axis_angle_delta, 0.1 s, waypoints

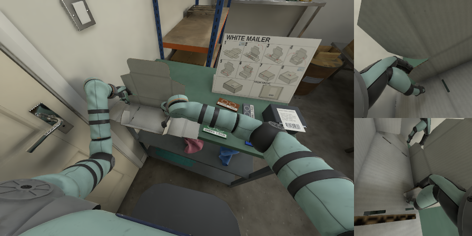R 496 161 14, 16 0 -99, 65 75 10, 0, tips 11 33 102, 17 42 104, 3 44 104. L 536 386 44, 10 -17 -98, -98 -20 -7, 40, tips 13 -12 105, 18 -66 106, 3 -65 105. Base. Camera 136 17 502, 57 15 -81, 21 -98 -3

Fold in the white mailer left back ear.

right position: 0.2 -0.1 -1.1; rotation: -0.84 0.41 -0.35 0.2; thumb: 0.4 1.4 -0.5; index: 0.0 -1.0 -0.4; middle: 0.0 -0.3 -0.1
left position: -4.0 -1.6 -0.4; rotation: -0.39 0.75 -0.53 0.2; gripper: 4.0; thumb: 0.0 0.0 0.0; index: 0.0 0.0 0.0; middle: 0.0 0.0 0.0
base: 0.0 -0.1 0.0
